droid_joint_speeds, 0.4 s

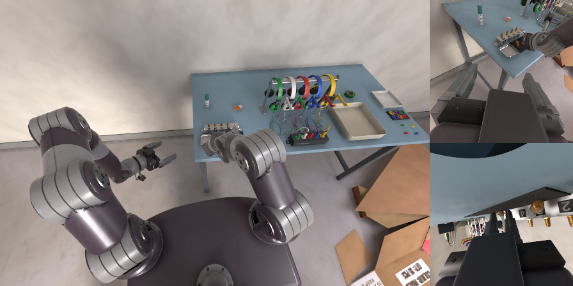R joints -19 54 74 27 -95 52 -29, 548 -210 22, 56 -64 -52, 76 65 2, 18. L joints 22 39 38 107 -71 -65 -7, 444 138 148, 56 -69 -45, -79 -62 -3, 94. Torso joints 775. Camera 12 -12 838, 53 -10 -84, -18 -98 0

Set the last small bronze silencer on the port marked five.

[0.00, -0.08, 0.03, 0.04, 0.00, 0.00, -0.02, 0.94, 0.00, 0.00, 0.00, 0.00, 0.00, 0.00, 0.00, 0.00, 0.000]
